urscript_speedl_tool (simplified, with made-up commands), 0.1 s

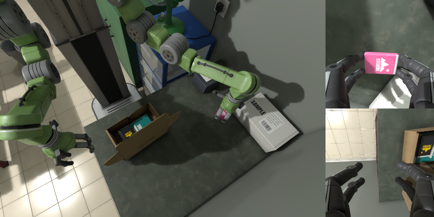R -307 640 103, 15 98 -10, 85 -8 53, 67, tips 19 -41 147, 18 41 146, -18 41 147, -18 -41 147. L 317 730 314, 4 100 -3, 53 1 85, 66, tips 18 44 147, 18 -38 147, -18 -39 147, -18 43 147. Base. Camera 799, 2 91 42, 100 -2 0

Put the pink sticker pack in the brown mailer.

right: speedl(in_tool([0.000, 0.000, 0.000, 0.00, 0.00, 0.00]), a=5)
right: rq_move(119)
right: set_thumb([0.000, 0.000, 0.000])
right: set_index([0.000, 0.000, 0.000])
right: set_middle([0.000, 0.000, 0.000])
right: set_ring([0.000, 0.000, 0.000])
left: speedl(in_tool([0.037, 0.000, -0.160, 0.00, -0.02, 0.05]), a=5)
left: rq_move(151)
left: set_thumb([0.000, 0.000, 0.000])
left: set_index([0.000, 0.000, 0.000])
left: set_middle([0.000, 0.000, 0.000])
left: set_ring([0.000, 0.000, 0.000])
set_base([0.000, 0.000, 0.00])
